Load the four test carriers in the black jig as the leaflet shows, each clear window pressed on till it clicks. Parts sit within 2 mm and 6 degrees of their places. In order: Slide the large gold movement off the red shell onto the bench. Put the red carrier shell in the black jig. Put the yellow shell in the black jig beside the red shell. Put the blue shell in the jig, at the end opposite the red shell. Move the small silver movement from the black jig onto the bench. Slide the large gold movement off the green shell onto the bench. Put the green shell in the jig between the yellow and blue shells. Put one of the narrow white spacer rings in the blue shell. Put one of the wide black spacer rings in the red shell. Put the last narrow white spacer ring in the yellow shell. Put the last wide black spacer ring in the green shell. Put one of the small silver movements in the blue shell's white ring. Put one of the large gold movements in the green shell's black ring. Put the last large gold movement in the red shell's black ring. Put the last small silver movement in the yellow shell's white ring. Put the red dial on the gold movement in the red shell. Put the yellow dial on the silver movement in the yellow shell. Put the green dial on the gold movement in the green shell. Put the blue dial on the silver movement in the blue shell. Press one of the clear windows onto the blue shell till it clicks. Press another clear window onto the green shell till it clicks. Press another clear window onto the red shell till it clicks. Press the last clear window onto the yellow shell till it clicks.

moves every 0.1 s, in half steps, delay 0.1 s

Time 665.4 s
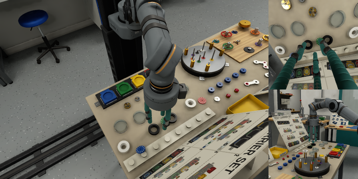C550 R513641331500600501548499588051e504564388

B500470500
R492502497500500500500 B500456500
B500447500
B500443500
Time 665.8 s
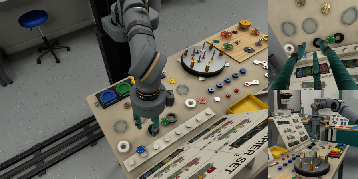C550 R501641323500600501548500588051e494564382

B500446500
B501453500
B501465500
B500480500
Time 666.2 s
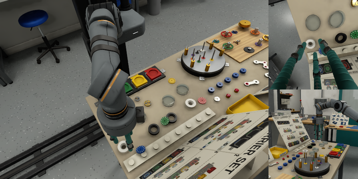C550 R481641311500600501548499588051e474564370

hold
hold
hold
hold
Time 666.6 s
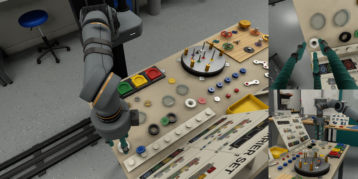C550 R479641310500600501548499588051e470564367

hold
hold
hold
R504502503500504500500
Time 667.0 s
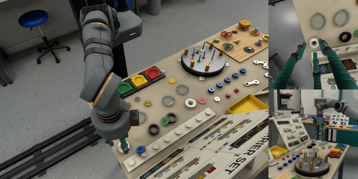C550 R479641310500600501548499588051e470564367

R505506505498508500500
R505514505
R504518503
R500520500
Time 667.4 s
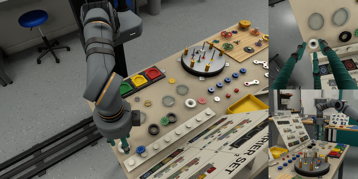C550 R480643311500600500551500586051e471562369

R498520500
R500518500
R502516500
hold
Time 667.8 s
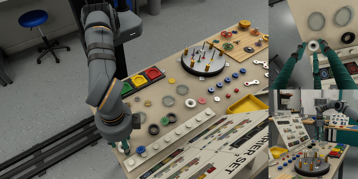C550 R480647311500600500551500586051e471563368

R500502500500500500488
R498500500500496500500
R498500500500492500500
hold
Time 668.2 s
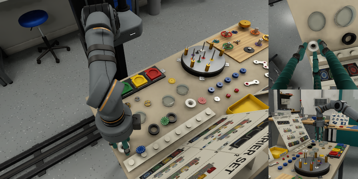C550 R480648311500600500549500587042e471563368

hold
R500488502
R499474508500500500496
R488464537
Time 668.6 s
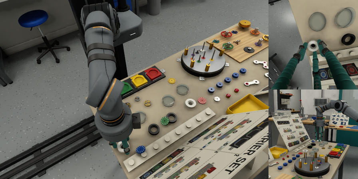C550 R480646311500600500548500588042e471563368

R477462567
R471472586
R470488594
R468498596
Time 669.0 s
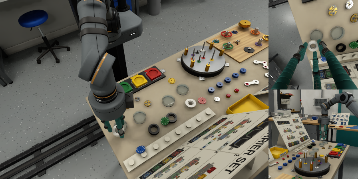C550 R475640326500600499548501588042e469548379

R468498598
R468496598
R469498598
R468498598
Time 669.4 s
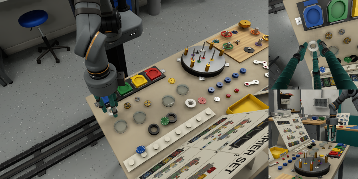C550 R468639346500600499548501588042e465536395

R468500594
R473506577
R481512556
R491510529
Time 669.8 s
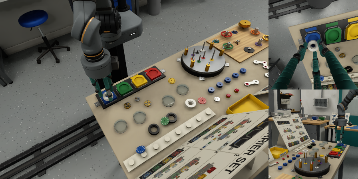C550 R461640365500600499548501588042e463529410

hold
hold
hold
R500504500
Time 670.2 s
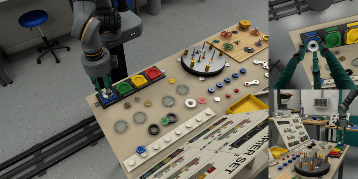C550 R461641367500600500548500588042e462529411

R500508500
R500512500
R500516500
hold
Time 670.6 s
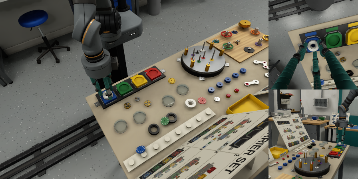C550 R461643367500600500548500588042e462529410

hold
hold
hold
R500502500500500500510
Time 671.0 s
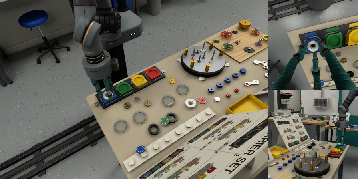C550 R461644367500600500548500588042e462529409

R500502500500500500508
hold
hold
R500496500
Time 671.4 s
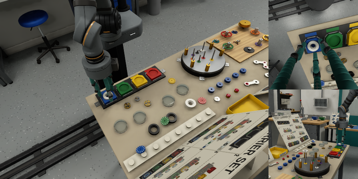C550 R461644367500600500548500588052e462530409

R500488498
R507478493
R533476471
R561480447
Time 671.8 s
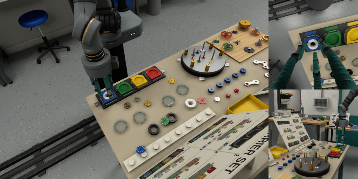C550 R462641366500600500548500588050e463529411

R576492435
R578502432
R578506432
R578506432
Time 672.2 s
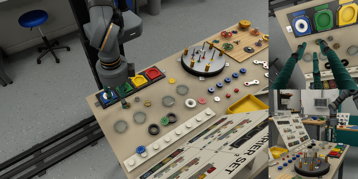C550 R478639352499600501548499588050e470533402

R579506430498500498500
R579506430
R578506432
R576508434
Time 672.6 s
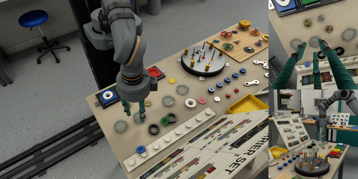C550 R495640337500600501548499587050e479542389

R562514445
R543518461498500498500
R522512477
hold
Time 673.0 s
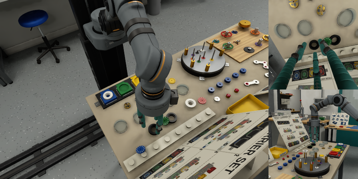C550 R508643327500600502548499588050e487553380

hold
hold
R500510500500504500500
R502520500500506500500
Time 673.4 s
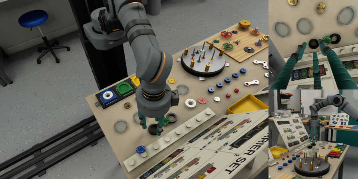C550 R508643327501600501549499587050e488554379

R502522500498504500500
R502516500
R500508502
R500504500500500500489
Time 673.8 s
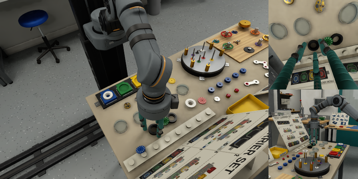C550 R508647327501600500551500586050e488555379

R500500500500496500500
R500500500500494500500
R500500500500494500500
hold
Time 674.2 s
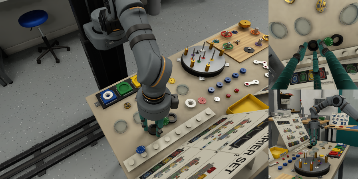C550 R508648327501600500549500587042e488555379

R500500500500500500496
hold
R500498500
R500488502
R500476510
R502464539
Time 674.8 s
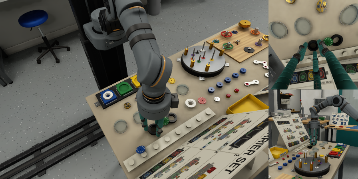C550 R508647327501600500548500588042e488554379

R505460570
R507472592
R507488603
R507498603
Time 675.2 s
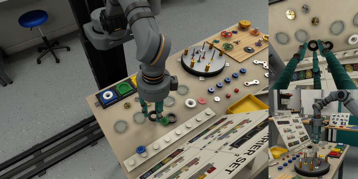C550 R509640340501600499548500588042e487543391

R505498602
R505498604
R505498604
R505498602
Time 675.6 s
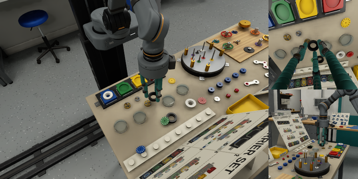C550 R510639362501600499548500588042e487533407

R505498602e504480574
R507498603
R508500601
R505506582
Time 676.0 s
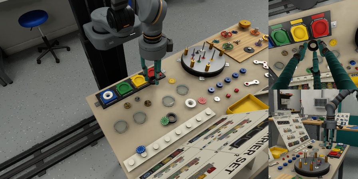C550 R511639384501600499548500588042e487528424

R503512557
R501510529
R501504508
R500500502502500500500
